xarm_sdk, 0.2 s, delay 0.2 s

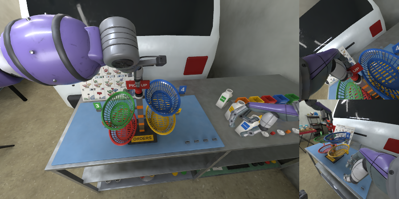R 310 -332 1054, -17 47 -87, 94 34 1, 23, tips 15 28 125, 24 66 125, 6 66 125, -10 40 66. L 493 -4 1136, 13 -2 -99, -99 7 -13, 0, tips 14 -40 124, 23 -54 125, 7 -53 125, -10 -44 55. Base. Head -6 44. Camera 135 -9 1388, 72 -8 -69, -11 -99 0
right.set_servo_cartesian([309.9, -331.8, 1054.1, 179.6, -29.9, 110.1])
right.set_gripper_position(208)
right.move_thumb(15.2, 27.5, 124.5)
right.move_index(24.1, 65.9, 125.1)
right.move_middle(6.1, 66.1, 125.3)
right.move_ring(-9.9, 40.3, 65.6)
left.set_servo_cartesian([493.2, -3.9, 1136.1, -172.3, -0.6, -94.1])
left.set_gripper_position(0)
left.move_thumb(14.3, -40.0, 123.5)
left.move_index(22.8, -53.7, 124.8)
left.move_middle(7.1, -53.2, 125.2)
left.move_ring(-10.2, -43.5, 55.3)
base.move(0.0, 0.0, 0.0)
head.move(-6.2, 43.6)

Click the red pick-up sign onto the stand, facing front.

right.set_servo_cartesian([310.0, -331.6, 1054.4, 179.6, -29.9, 110.1])
right.set_gripper_position(209)
right.move_thumb(15.2, 26.9, 124.3)
right.move_middle(6.1, 65.4, 125.3)
right.move_ring(-9.9, 40.3, 65.7)
left.set_servo_cartesian([493.3, -3.1, 1123.1, -172.5, -0.5, -94.2])
left.set_gripper_position(5)
left.move_thumb(13.6, -72.3, 106.4)
left.move_index(19.8, -36.7, 116.0)
left.move_middle(4.0, -33.9, 113.2)
left.move_ring(-10.2, -43.5, 55.2)
head.move(-6.3, 43.5)
